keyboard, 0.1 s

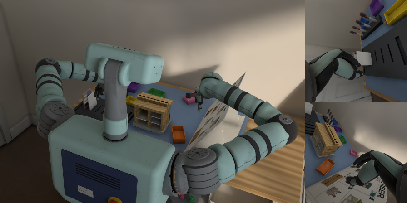R 204 758 1058, 0 100 9, -1 -9 100, 40, tips 13 13 105, 18 66 106, 3 66 105. L -252 874 1274, -43 90 -8, 26 4 -96, 12, tips 12 -27 105, 17 -52 105, 3 -51 105. Base. Camera 1799, 1 58 82, 100 -2 0

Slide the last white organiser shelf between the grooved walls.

L> a7 w9 i2 q6 l3
